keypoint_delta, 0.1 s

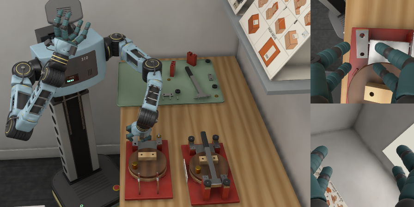R -293 602 1238, 36 -75 55, -42 -66 -63, 99, tips 19 -58 131, 19 58 131, -19 58 131, -19 -58 131. L -86 1164 1219, -22 87 44, 97 19 12, 35, tips 18 26 131, 19 -25 131, -19 -25 131, -19 26 131. Base. Camera 1282, 0 63 78, 100 0 0

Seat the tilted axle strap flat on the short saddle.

R499500499503503504499497498t500500500i500500500m500499500 L496514505496498502505500503i500500500m500500500r500500500 B500500500
